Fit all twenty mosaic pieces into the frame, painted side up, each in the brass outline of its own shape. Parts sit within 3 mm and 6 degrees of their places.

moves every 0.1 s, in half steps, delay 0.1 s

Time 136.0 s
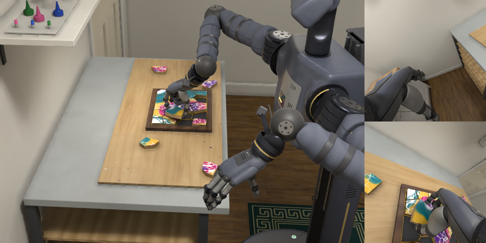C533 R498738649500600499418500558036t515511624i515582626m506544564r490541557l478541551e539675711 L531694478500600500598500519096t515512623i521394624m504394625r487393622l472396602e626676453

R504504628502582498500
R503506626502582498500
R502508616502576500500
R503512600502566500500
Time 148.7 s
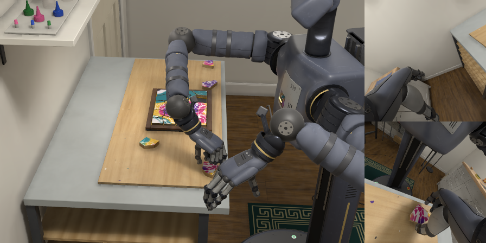C533 R525743573500600500595500468035t515512625i515581625m506543575r490541566l478540559e506673653 L531694478500600500598500519096t515512623i521394624m504394625r487393622l472396602e626676453

hold
hold
R500508502
R500516502t500504500i500496500
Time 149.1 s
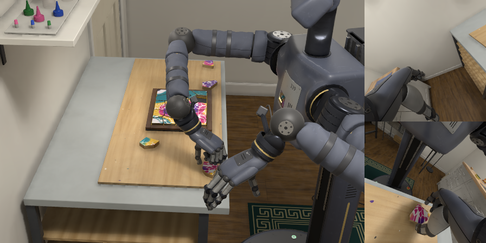C533 R525743573500600500595500468035t515512625i515581625m506543575r490541566l478540559e506674654 L531694478500600500598500519096t515512623i521394624m504394625r487393622l472396602e626676453

R502518500t500510500i500495500
R502516500i500495500
Rt500504500i500495500
Rt500499500i500499500
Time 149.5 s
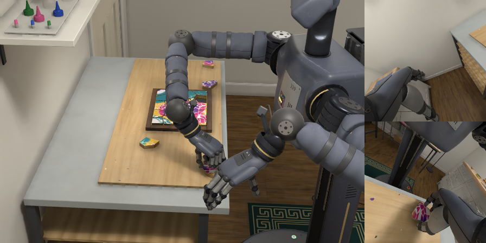C533 R525746573500600500595500468026t515519625i515577625m506543575r490541566l478540559e506676653 L531694478500600500598500519096t515512623i521394624m504394625r487393622l472396602e626676453

Rt501503499i501495499m500500499
Rt501509498i501492499m500500497r500500497l501500498
Rt501512498i501489499
R502500500i501490499m500500497r500500497l501500497
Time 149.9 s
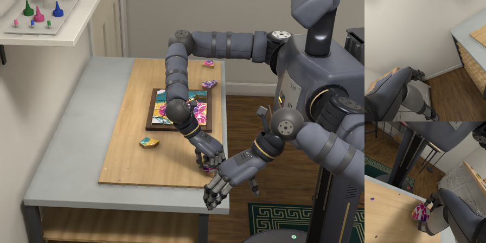C533 R525746573500600500595500468025t515519624i515576625m506543573r490541564l479540558e506676653 L531694478500600500598500519096t515512623i521394624m504394625r487393622l472396602e626676453

R502486500t500511498i501488498m500500497r500500497
R502472504m500500497l500500498
R500466516500508500500m500500497r500500497l500500498
R494468535500518500500t501512498m500500497r500500497l500501498
